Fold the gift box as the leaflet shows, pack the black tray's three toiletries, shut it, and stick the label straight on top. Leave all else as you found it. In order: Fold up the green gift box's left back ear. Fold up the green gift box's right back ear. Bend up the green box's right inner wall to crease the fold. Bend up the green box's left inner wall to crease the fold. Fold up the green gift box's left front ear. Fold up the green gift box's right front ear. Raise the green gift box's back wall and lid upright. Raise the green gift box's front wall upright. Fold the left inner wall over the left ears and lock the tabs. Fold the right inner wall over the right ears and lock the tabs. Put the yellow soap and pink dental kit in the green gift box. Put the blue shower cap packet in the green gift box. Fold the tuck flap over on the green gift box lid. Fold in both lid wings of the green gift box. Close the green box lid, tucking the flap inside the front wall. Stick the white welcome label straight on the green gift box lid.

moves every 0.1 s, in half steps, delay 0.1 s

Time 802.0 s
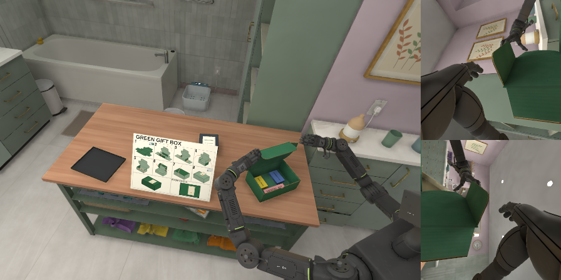C544 R636709475417526549445444438081t513469589i518610590m503611591r490611588l474605570e729741419 L559709440518526595417556500081t513531589i518390590m503389591r490389588l474394569e558735336

R464508506479494487500t500511509i500487509m500488509r500488509l502491510 L517508530475508493500t500489509i500512509m500512509r500512509l502509510
R464510506479494487500t500509506i500494504m500495504r500494504l501495505 L517510530475508493500t500491506i500507505m500506504r500506504l501505505
R473512498491492487500t500505503i500497502m500498502r500496503l500497503 L518510519483508502500t500496503i500502501m500501500r500504503l501504504
R486512491505492487500t500497498i500499500m500499500l500499501 L515512505495508513500t500503498i500502501m500501500
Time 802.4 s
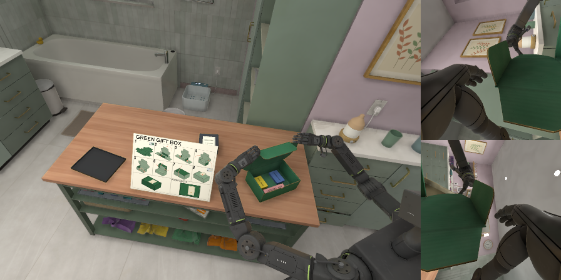C544 R630712476418539542443442442081t513480598i518599598m503600599r490600596l476596579e724737422 L562712445523539589419558496081t513520598i518401598m504400599r490400596l476403579e559730342

R492512486515492489500t500494496i500499501m500497502 L516512496504508519500t500506496m500502502
R493512484516494491500t500499499i500498501 L517512495504506519500t500501499
R487508480506502489500t500503502 L524508497495498510500t500497502
R481506477495512489500 L530506500487488501500
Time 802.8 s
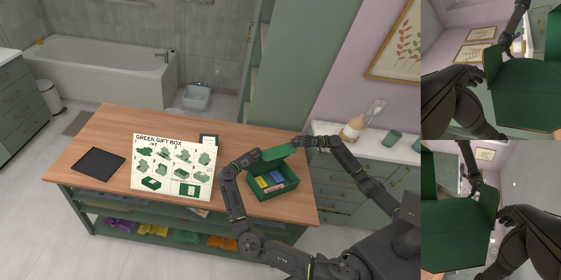C544 R628714474419541542442450436081t513477596i517598598m503598601r490598598l476596580e723735423 L565714445523541588413550499081t513523596i517402599m504402601r490402598l476405580e560729344

R484500477486518491500t500503502i501501500m500499500r500499500l500499500 L530502497485482495500t500497502m500501500r500502501l500501501
R489498480483520494500i501499500m500498500r500495503l500495504 L523498495485480492500t500497500i501503501m500503500r500506503l500505504
R492498480483520497500t502505502i501498501m500497501 L523496495485480490500t502495502m500503501
R491496481480520497500t502504501e521482505 L523496498485480490500t503496501i500503501
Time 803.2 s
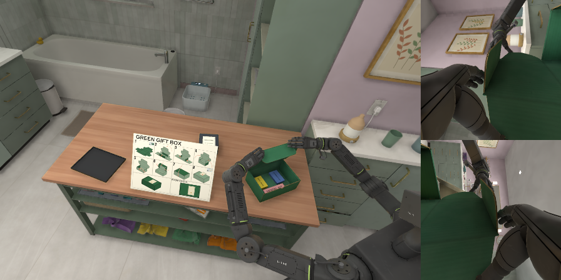C544 R626715471427549547432449447081t511480598i517598599m503596601r490596599l476593582e726734423 L568715445514549586416551485081t511519598i517403599m504404601r490405599l476407582e558730339

R491496481476522498500 L521496496482478487500
R492496483470524498500i500499501 L517496495479476481500e482480475
R493496484469528499500 L514496495478472477500
R493494487469530502500 L514494495481470474500
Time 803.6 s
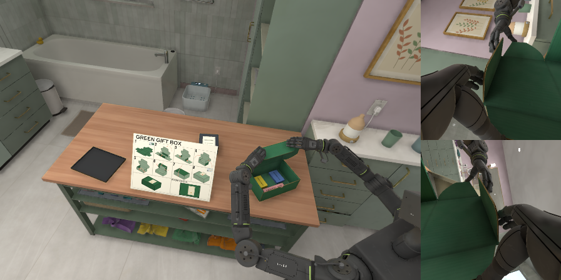C544 R625715468435559548424444466081t510484599i517597600m503595602r490593601l476591584e730730424 L571714444507558581424556466081t511516599i517405600m504405602r490408601l477410584e555728334

R493494490470530506500 L514492498484470474500t501500501
R493492490471530510500 L513490499488468473500
R492490491473532512500 L510490502488468473500
R495488494471532510500t502504503i500496502m500497502r500496502l500497502 L508488500490468471500t502497501i501503502m500503501r500502501l500502501
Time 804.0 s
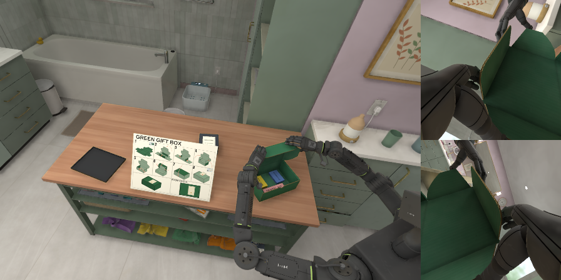C544 R624714466442566548422438491081t511484599i517596600m503595602r490593601l476591584e731729424 L572714443502566575442562447081t511517599i517405600m504405602r490408601l477410584e552723330

R493486496470532509500t502506503i500495502 L510486502488470473500t502496502m500503502r500503502l500503502
R494486497469530507500m500497502 L510486502485470473500t502495502i500504502
R494486497470530506500t502508503i500496502m500497501 L510486502484472474500t502494502i500504502m500503501r500503501l500502501
R496488496469532505500t501502501i500499501m500499500 L510486502484470474500t501496502m500502501
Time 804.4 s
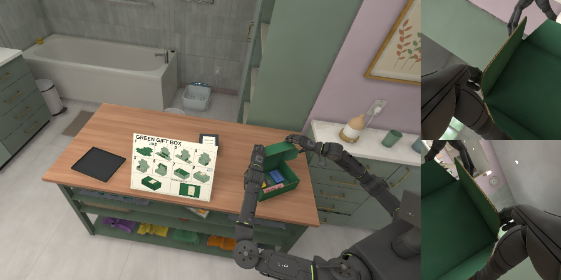C544 R623712466448572546426435518081t511488601i517591602m503592604r490590602l476588586e726732424 L574712444500572569465565432081t511514601i518408602m504408604r490410602l477412586e551719329

R493490496470532506500t501502501i500498501m500498501r500498500l500498501 L508490503484468474500m500502501r500502500l500501501
R492494497473532509500t501504501i500497501m500497501r500497500 L507492504487468474500t501497501i500502501m500502501
R493498498477530508500t502505501l500498501 L505496506491470478500t502495501i500502501m500503501r500502500l500501501
R494498500481528506500t502507502i500496502m500496501r500501500l500501499 L505498506494472481500t502495501i500503501m500503501r500498500l500499500
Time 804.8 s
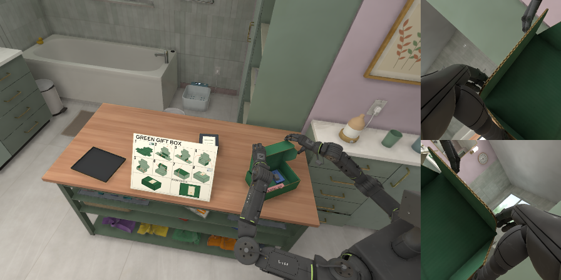C544 R622711465453578542435438543081t511491602i517589603m503589605r490587603l477586587e719733424 L575711444500578562489562422081t510511602i518411603m504410605r490413602l477414587e552719332

R496498498487518504500t502507502i500496502m500497501l500502499 L506498503t502494502i500504502m500503501
Rt502499501i501501501m500501500 Lt502502501i500499501m500499500
Rt503497501 Lt503500502
R501498499500502500500t503496500 L503498497500498500500
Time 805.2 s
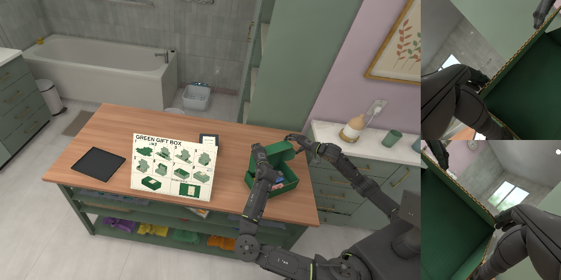C544 R621711465456580541441440554081t511493603i518587605m503587606r490589603l476588586e714734423 L575711445499580560501560420081t511509603i518413605m504412605r490411602l477414587e553720335

Rt504499500 L501498499
Rt503500500 Lt504499500
Rt503500500
Rt503501500
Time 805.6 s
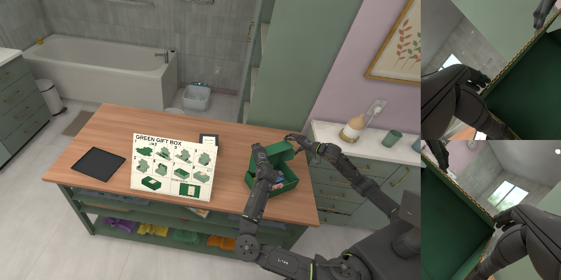C544 R621711466456580541441440554081t513489603i518588604m503588605r490589603l476588586e714734423 L575711445499580560501560420081t512510603i518412604m504411605r490410602l477414587e553720335

Rt504501501
Rt503502501 Lt502498501
Rt502502501
Rt501503501i500501500m500499500r500501500 Lt502495502i500499500m500501500l500501501
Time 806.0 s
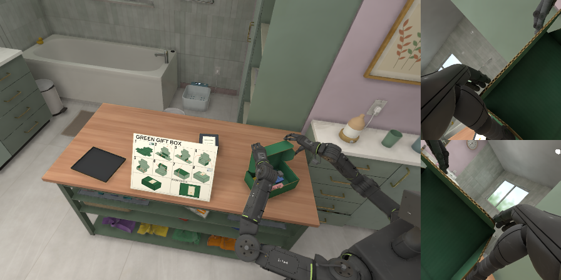C544 R621711466456580541441440554081t514489603i518588604m503588605r490589603l476588586e714734423 L575711445499580560501560420081t513510603i518412604m504411605r490410602l477414587e553720335

R500500494499504501500t499504501i500497501m500497500r500497500l500497502 L502500496499498499500t500496501i500503501m500504500r500504500
R498504486494510500500t499504501m500496500r500496500 L500502494496496496500
R496506484490512498500t499505501i500495501m500495500l500497502 L499506496492494494500t500496500i500505501m500505500r500504500l500502501
R496506490487514495500t501505501i499500500m500499500r500495499l500496502 L500506497488492493500t501496501i501500500m500501500r500505500l500503502
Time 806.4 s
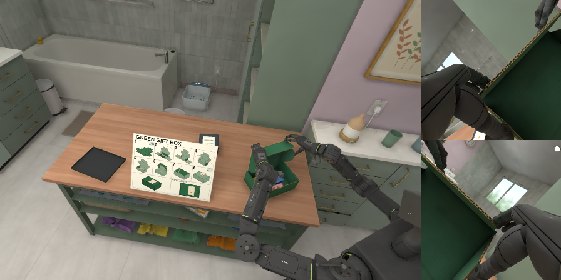C544 R620712464458581541443441557080t511492604i518585606m503585605r490586603l477585587e713734423 L575712445499581559503559419079t512506604i518415606m504415605r490414603l477415587e553720335

R497506497483512494500t502510502i500499500m500499500r500496500e481478506 L501506499482490492500t501491501i500501500m500502500r500505500l500504502
R499506499480512491500i500499500e487464512 L503508500480488494500t501490502i500501500
R503510494487512495500t502508501m500499500r500498500e502468511 L504510496487488495500
R505514485498512504500t502506501i500495501m500498500l500499501e520486506 L510516488502488496500
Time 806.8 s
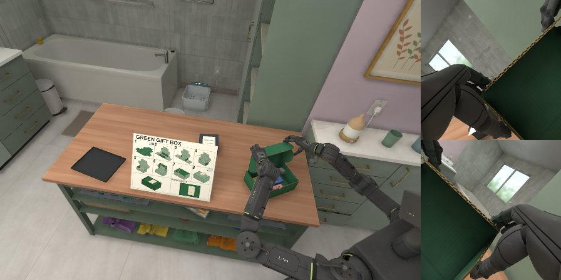C544 R620713463464586535445450567073t511499605i518586605m503584605r490581602l477582589e710731424 L575713444499586551511550414071t511500605i518416606m504417605r490419602l477419590e554719337

R508516473511510515500t502507500i500495501m500498500r500498500e531512498 L515520478519490496500m500501500r499501500
R512518466522506523500t502507500i500494501m500497500l500498501 L518522467531494501500
R515522461529502525500t502508500i500493501r500498500 L518524461538498503500
R517524460532498525500t502509500i500492501m500496500r500497500l500499501 L520528460541502506500e497554435
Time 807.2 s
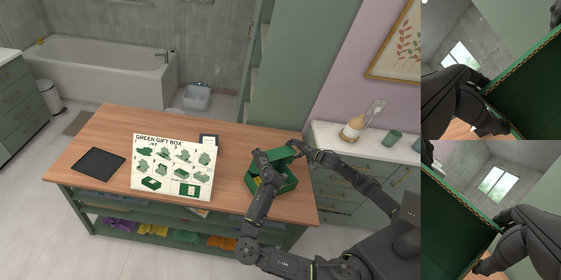C544 R622716459458579544455439565065t511505605i518584605m503581605r490579602l477579590e715732424 L577715440497579561516561422067t511497606i518417606m504417605r489420602l477420590e553723333

R518526458533496524500t502510500i499491501m500496500r500497500l500498501 L520530460539504507500
R518530458535494522500t502509500i499490501m500495500r500497500l500497501 L518534458539508510500
R520532460538492520500m500496500r499496500l500496501 L517536460539510513500
R520536462538490517500t502501499i500493500m500498500 L514538462538510517500
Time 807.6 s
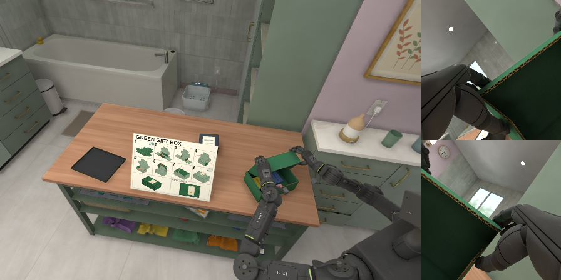C544 R624719452446561558463421549055t511511605i518581605m503577605r490576602l477577591e723744418 L580719433496561579510579440067t511497606i518417606m504418605r489420602l477420590e553733321

R519534468537484507500t502499499r500499500l500499500 L510536466528514521500
R521528478531480493500t502496500e561502487 L504530472515518527500
R520520487525478480500t502489500i499500500m500504500r500506500l500505499e563470506 L498524477502522531500
R522514491519476474500t502491500i500499500m500501500r500501500l500502500e563448518 L494518479493524534500
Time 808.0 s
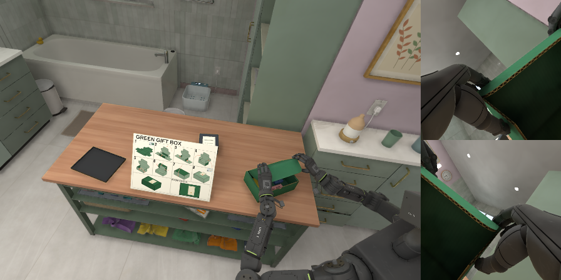C544 R628725447439547564461412527055t511509605i518578605m503575605r490574602l477575591e733751412 L582724427496547588493588453067t511497606i518418606m504418605r489420602l477420590e556742311

R522512488507480472500t502492499m500502500r500504500l500502500 L496516479484520526500t501497500i500501500
R520514481492486471500t501497499r500501500l500501500 L502516473474514516500t502495500i500502500m500501500
R515512475481494471500t500499500 L508514473464506506500t502494500i500503500
R511510476473500471500t500501500 L508512473460500499500t501494500i500503500m500502500r500501500
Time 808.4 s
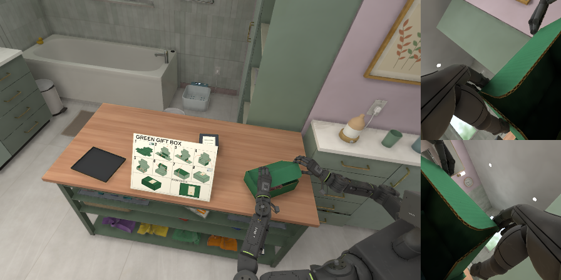C544 R631728444441556558443420520064t513501604i518577605m503578605r490578602l477578591e743741416 L581727423499556583475580445063t512494606i518419607m504418605r489420602l477420590e551730305

R509508478470504474500t500500501i500501500m500501500r500501500l500501499 L509510478461496496500t501494500i500504500m500503500r500502500l500501501
R508508479471504478500 L509510480465496495500t501494499i500503499m500503500
R505504485481504485500t500499500l500501500 L508506485475496496500i500503499m500503500r500502500l500502501
R503502492490502493500l500499501 Lt500496499i500504499m500504500r500503500l500503501
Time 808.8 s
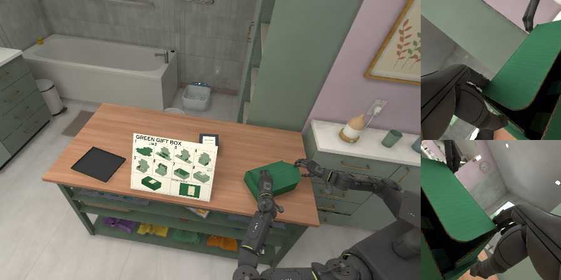C544 R633730440452574548433434534065t513500605i518579605m503578605r490579602l477579590e743733420 L583730419499574568478566428052t513487605i517423607m504421605r489422602l477421590e547716305

R502500496 L503500494494500500500t499513499i500497498m499500500r500499500l500499500
R501500499499500499500l499500500 Lm500499500
Ri500498501l500501500 Li501497498
Li501499499
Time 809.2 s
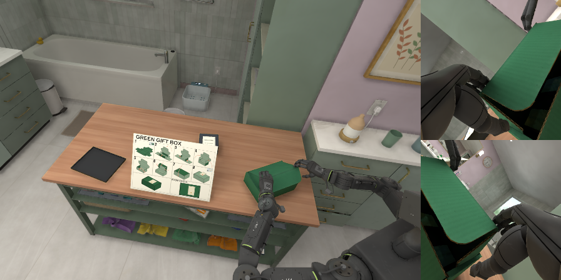C544 R633730440454576546431437536066t513500604i518580605m503578605r490579602l477578591e742732421 L583730419499576565479563425062t512496605i517422605m503422605r489422602l477421590e547714305

Li501500500
R501498499 Li500500501
Ri500497500
R499498499499500501500
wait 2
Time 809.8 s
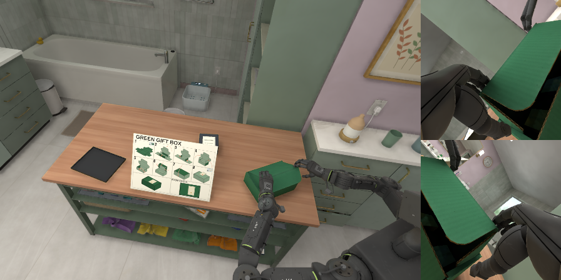C544 R633730440454576546431437537066t513500604i517579605m503578605r490579602l477579590e742732421 L583730419499576565479563425065t512499604i518421605m504422605r489421602l477420590e547714305

hold
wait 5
R496496496493500493500t500501500m500499500r500499500 L499494496490496498500i500502500m500501500r500501500l500501500
R492492494484500485500i500499500r500498500l500499500 L497490491479492498500t500499500m500502500r500502500
R492488491477502478500t500506500i500497500m500498500r500494500l500495502 L499488490466490496500l500501501
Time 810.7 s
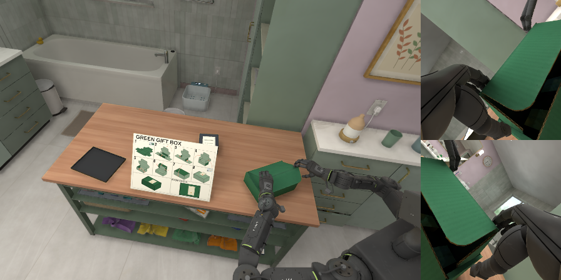C544 R632730440455577545431438538065t513500604i517578605m503578605r490579602l477579590e741731421 L583730418499577564480562424065t512499604i518421605m504422605r489421602l477421590e547714305

R495486491471506475500t500511501i500495501m500498500 L504486493461490496500l500502501
R497486491468510472500t500501500i501499500m500499500r500501500l500499500e455446525 L509486495458490493500
R497486491467512473500i501499500r500502500l500502499e457432524 L510486496458488493500t500499500i500502500l500501500
R495486491468514475500e457426521 L513486499461486493500
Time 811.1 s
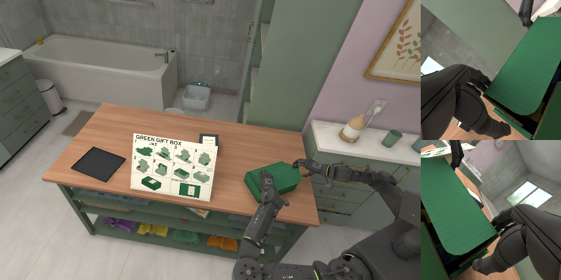C544 R631728438468589531425456549056t513508605i517576606m503576605r490574602l477575592e734724425 L583728417498590544487543411063t512499604i518422605m504423605r489423602l477423591e547709310

R489486488471518478500t500500499i501500500m500497500r500498500l499501500e450430517 L518488502465482495500t500496500i499500500m500503500r500502500l499501501
R474490484481524488500t500505500i500498500m500499500r500495500l499498500e440440512 L534492510479478495500t501494500i500502500m500501500r500505500l499504501
R460496480493526498500t500509500i500496500m500498500e446440509 L543496517493474496500t501491500i500504500m500502500l500504501
R464502485507520510500t500508500i500495500m500498500r500496500l500497500e467450506 L538500517511480498500
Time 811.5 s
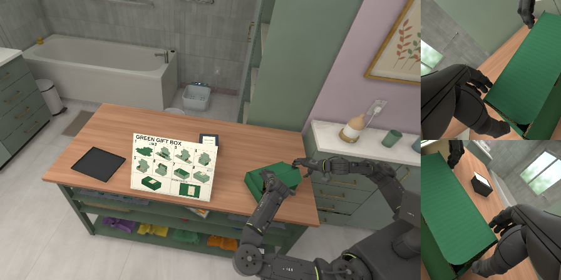C544 R629727436484597517427477564058t513505604i518577605m503575605r490574602l477575592e725712429 L586727417498597523498523403059t512495604i517423605m504425605r489425602l477424591e548705321

R479504492516508518500t500507500i500494500m500497500r500496500l500497500e493464501 L522504509525490501500t500493500i500506500m500504500r500505500l500503500
R493506496526498522500t500506500i500494500m500496500r500495500l500496500e518478499 L510508505535502505500t500494500i500505500m500505500r500505500l500504500
R499508499532492525500t500506500i500495500m500496500l500496500e530498500 L503508503539508507500t500495500i500505500m500505500r500505500l500505500
R501510501535490525500t501506500i500496500m500496500r500496500l500496500 L500512503541510508500t500495500i500505500m500504500r500505500l500504500
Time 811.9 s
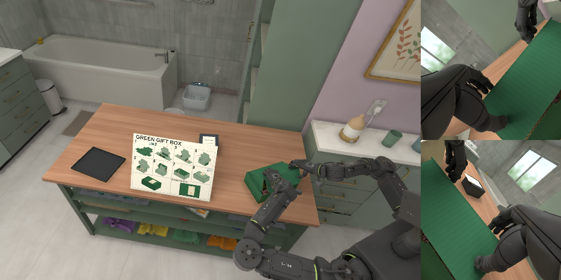C544 R624727435477594526434465567047t512512604i517571605m503572605r490569602l477570592e722704429 L591727420496594535506535407046t513487604i517429605m504428605r489431602l477429592e548708323

R501512504535490525500t501506499i500496500m500496500r500497500l500497500 L499512501542510510500t500495500i500505500m500504500r500504500l500504500
R501512504535490525500t501506499i500495500m500496500r500496500l500497500 L499512501543510511500i500505500m500504500r500504500l500504500
R501514501536490524500i500495500m500496500r500496500l500497500 L499512501543508511500t500495499i500505500m500504500r500504500l500504500
R501514501537492525500t500505500i500495500r500496500l500497500e520550492 L499512501543508511500i500505500m500504500r500504500l500503500
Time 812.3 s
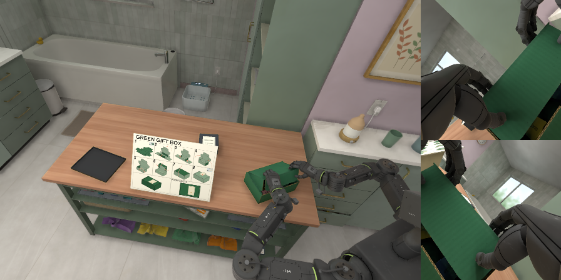C544 R623729436461581543438442553038t513517604i517567605m504567605r490565602l477566592e728709429 L590729421494581558498558419037t513483604i517432605m504433605r489436602l477434592e547714316

R501518501537492525500t500502500i500497500r500498500e519550491 L499516499542508513500t500498500i500503500m500502500r500502500
R507532493535494520500t500499500i500500499m500501500r500501500l500501500 L503532489536508513500t500500501i500499500m500499500r500499500l500499500
R511548482528494512500t500499500i500501500m500501500l500501500 L509548480528506512500t500501501i500499500l500499500
R511544479507498502500t500498500i500501500m500502500r500502500l500502500 L512544478506502503500t500502500i500498500m500497500r500497500l500498500
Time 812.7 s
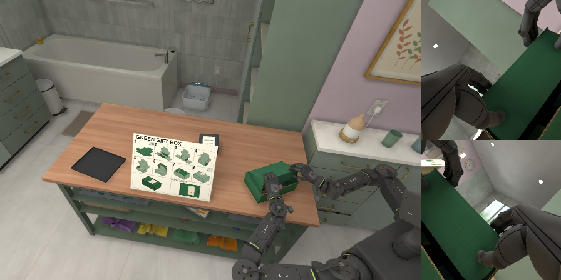C544 R623731436448563558446423535033t514519604i517566605m504565605r490561602l477563592e731718427 L590731421492563577490577437032t513480604i517435605m504436605r489439602l477437592e549723310

R509528480485504492500t500499500m500501500 L511528482485496492500t500500499i500501500m500499500r500499500l500501500
R508514485468508486500t500499500m500501500r500502500 L507514488468492486500t500501500i500501500r500499500l500499500e491468514
R506508486464512485500t499498500i500501500m500503500r500503500l500503500 L507508488464490485500t500502500i500499500m500498500r500498500l500497500
R508514485467512485500t499494500i500505500m500505500r500506500l500504500 L508514485465488486500t499510500i500494500m500494500r500491500l500493500
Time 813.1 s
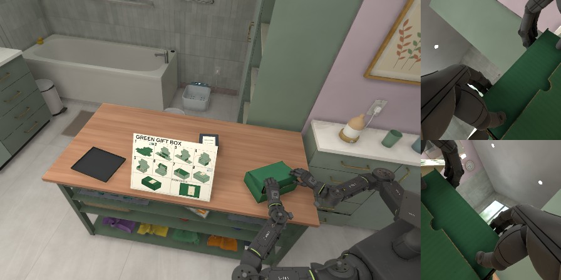C544 R625738433450566556445426538037t514517604i517568605m504566605r490563602l477565592e731722426 L592738418492566575492574433037t513483604i517432605m504434605r489437603l477436592e549725308

R508524482471510486500t500498500i500502500m500501500r500502500l500503500e479490504 L511526482469490488500t499506500i501497500m500498500r500495500l500495500
R508542482478508488500t500493500i500504500m500503500r500506500l500503500 L509542483475492491500t500508500i501495500m500496500r500494500l500495500
R506552486482506489500t500494500l500503500 L509552486480494494500t500504500i501497500
R505548490489504491500 L506548489486496497500l500498500
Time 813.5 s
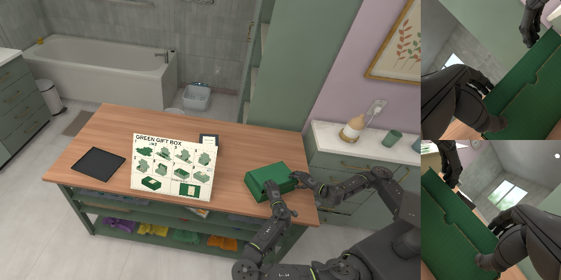C544 R626742429459580544442440555045t513514604i517572605m503570605r490568603l477569592e728720427 L593742415494580560502560420049t513490604i518427605m504429605r489430603l477430592e548722311

R503536494492502494500i500499500l500503500 L504534493490498498500i500501500l500498500
Rt500498500i500497500 L503518497i500503500
Li500504500m499501500
R501504499m500497500
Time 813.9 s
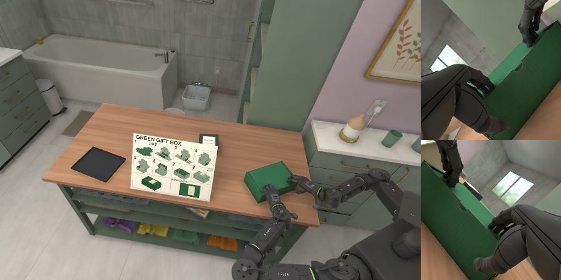C544 R627749428464584541441445559053t513508604i517574605m503574605r490572602l477573592e727723427 L594749413494584554505554416054t513492604i518426605m503426605r489428603l477426592e549724311

Rm500496500 Lm500503500
Ri501497500m500495500 Li500503500m500504500
R501500499 L500502500i500504500
R506484497i501496500m501494500 L499492496m500505501
R516462499i500496500m501493500e513474505 L496480493i500504500
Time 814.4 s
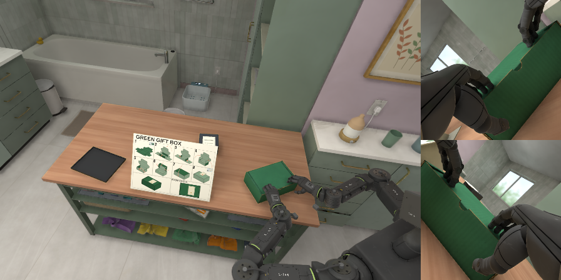C544 R627749428464584540441446559054t513507604i518573605m503574605r490572602l477573592e727723427 L594749413494584554505554416054t513492604i518427605m503426605r489428603l477426592e549724312

R538438506501500504500i500498500m500496500e540462501 L495460486m501506500
R562428516502500511500i499501500m500501500e575460493 L495446480497502500500i500501500m501501500
R584438534502500517500m500503500e613470477 L491442473494506500500i500499500m500499500
R596456550504502521500e633482461 L485446470490512501500i500498500m500498500
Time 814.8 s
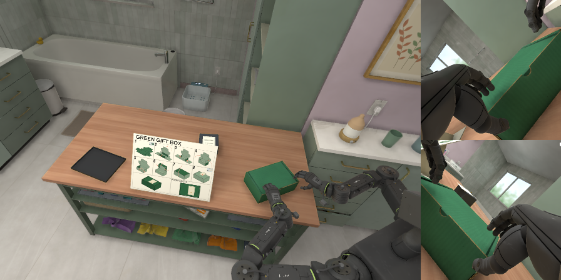C544 R634739430460582541443443559050t513507604i518570605m504569605r490572602l477573592e734718427 L592743411495585553504553415049t513492604i518430605m504431605r489428603l477426592e548720309

R603470560505502523500i500501500e641490442 L481454468487514501500
R603476560506502524500e635490431 L481462468487516501500m500499500
R603476560506502524500e623484423 L483468467486518500500
R603476560505502526500e607480419 L483472467484518501500
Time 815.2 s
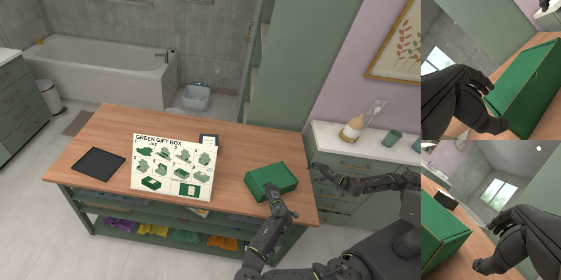C544 R652733441449574543452434558052t513507604i517571605m504571605r490572602l477573592e758715417 L589735405499588547496547412051t513493604i518429605m504429605r489428603l477426592e547712302

R601474561505502526500 L481474468484518501500
R601476561506502524500 L481476468484516501500
R601476561506502524500 L483476470486516500500
R603476560506502524500 L483474470486516500500
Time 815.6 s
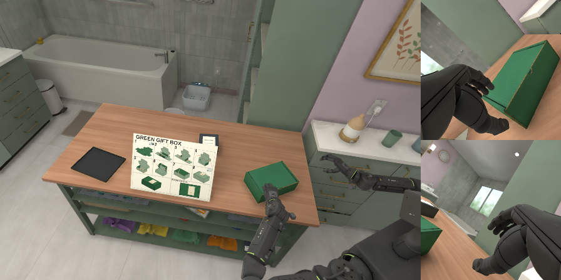C544 R670728452439564546464425556052t513507604i517571605m504571605r490572602l477573592e777711402 L586730399503593538486538408051t513493604i518429605m503429606r489428603l477426592e547707295

R601476559505502526500 L483474470486518500500
R598478559503502524500 L483474470484518501500
R586480551504500521500 L485478473487516501500
R568484541502500517500 L489482477489512500500
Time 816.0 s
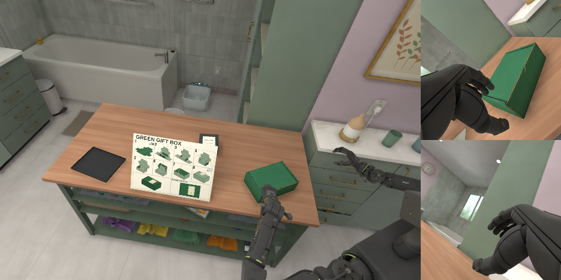C544 R688723464430552549477419554052t513507604i517571605m504571605r490572602l477573592e785706391 L583726393506596529476529408051t513493604i518429605m503429606r489428603l477426592e548705291

R540490523 L493490484
R518496508
R506498500501500501500
hold
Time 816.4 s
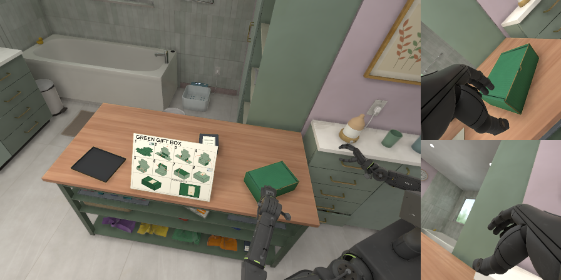C544 R695722468427548549482417553052t513507604i517571605m504571605r490572602l477573592e787705388 L582724391508597525472526408051t513493604i518429605m503429606r489428603l477426592e549704290

hold
L501498499
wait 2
R499498499
R497496497 L499500499
hold
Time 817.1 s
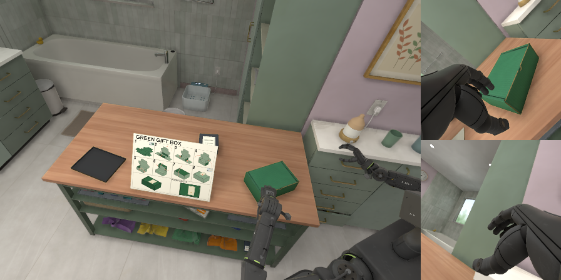C544 R695722468427548549482417553052t513507604i517571605m504571605r490572602l477573592e787705388 L582724391508597525472526408051t513493604i518429605m503429606r489428603l477426592e548704290

hold
L500498497
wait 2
B500501500
B501505499
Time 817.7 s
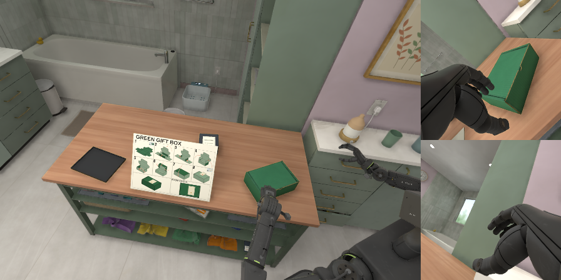C544 R695721468427548549482417553052t513507604i517571605m504571605r490572602l477573592e787705388 L581724391508597525472526408051t513493604i518429605m503429606r489428603l477426592e548704290

B502511497
B503517496
B504523494
B505529493
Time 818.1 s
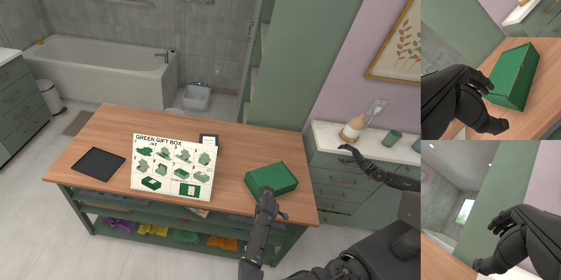C544 R692722467427548550482417553052t513507604i517571605m504571605r490572602l477573592e783705386 L578724391508597525471526408051t513493604i518429605m503429606r489428603l477426592e544704290

B505534492
B506539491
B508543489
B509548488
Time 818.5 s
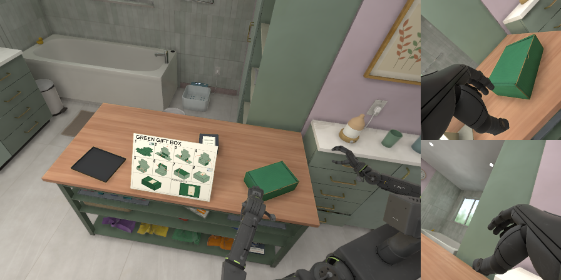C544 R682722462429548552483417554052t513507604i517571605m504571605r490572602l477573592e771705379 L566724389508597525469526408051t513493604i518429605m503429606r489428603l477426592e529704289

B509552487
B510556486
B510560486
B511563485
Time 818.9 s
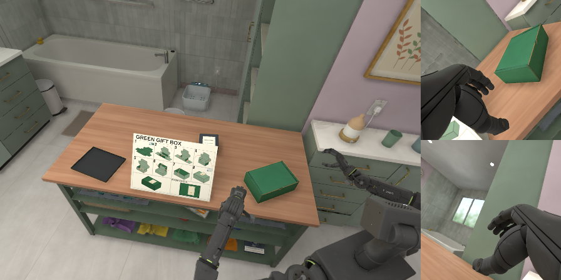C544 R666722456431548554486417554052t513507604i517571605m504571605r490572602l477573592e751705370 L547724388509597524466526410051t513493604i518429605m503429606r489428603l477426592e506704289

B512565484
B512567483
R500500500 B512570483
B512571483
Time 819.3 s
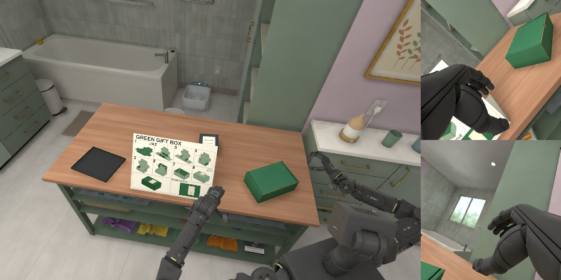C544 R644722450434548558488417555052t513507604i517571605m504571605r490572602l477573592e726705359 L522724387510597524461526411051t513493604i518429605m503429606r489428603l477426592e477704290

B513572483
B513572482
B513572482
B513571482
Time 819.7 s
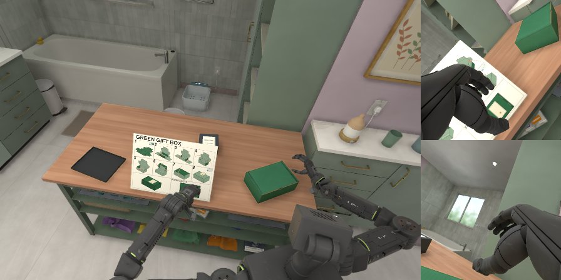C544 R621722443437548561491417555052t513507604i517571605m504571605r490572602l477573592e697705349 L495724387512597523457526414051t513493604i518429605m503429606r489428603l477426592e445704293

B513570483
B512569483
B512567484
B511565484
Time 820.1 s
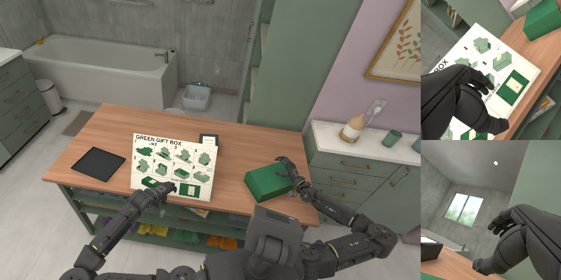C544 R597722438440548564494417556052t513507604i517571605m504571605r490572602l477573592e669705340 L469724389513597522452526416051t513493604i518429605m503429606r489428603l477426592e414704298

B511562485
B510559486
B510555487
B509551487
